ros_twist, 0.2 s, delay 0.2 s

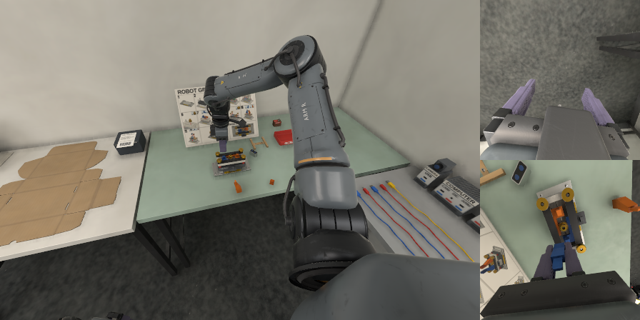R 311 -703 917, 0 -1 -100, -21 98 -1, 22. L 488 -49 775, 0 0 -100, 0 -100 0, 94. Base. Head -84 44. Camera 169 -82 1445, 8 -72 -69, -99 -10 0

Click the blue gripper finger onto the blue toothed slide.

right_twist: {linear: {x: -0.002, y: 0.009, z: -0.007}, angular: {x: 0.00, y: 0.02, z: 0.06}}
right_gripper: {position: 0.000}
left_twist: {linear: {x: 0.000, y: 0.000, z: 0.000}, angular: {x: 0.00, y: 0.00, z: 0.00}}
left_gripper: {position: 0.094}
cmd_vel: {linear: {x: 0.000, y: 0.000}, angular: {z: 0.00}}
head: {pan: 0.00, tilt: 0.00}
